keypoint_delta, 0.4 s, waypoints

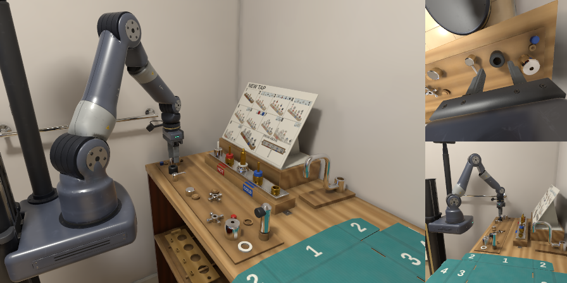R -165 431 1014, 1 100 0, -47 1 88, 52. Base. Camera 510, 0 34 94, 100 1 0

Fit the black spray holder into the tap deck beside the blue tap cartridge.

R495519502499501502496500501 B500500500
